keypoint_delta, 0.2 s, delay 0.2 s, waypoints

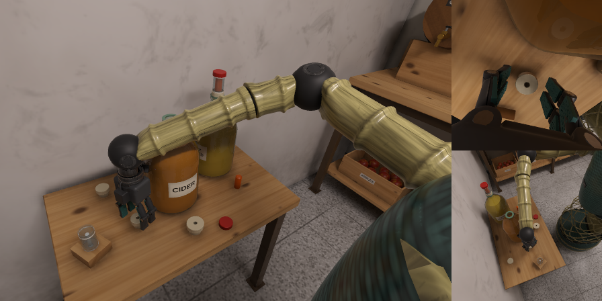R -200 610 505, 0 100 1, 87 0 -49, 68. Camera 656, 6 57 82, 99 -10 0

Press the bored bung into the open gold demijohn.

R501503500498500499499500499
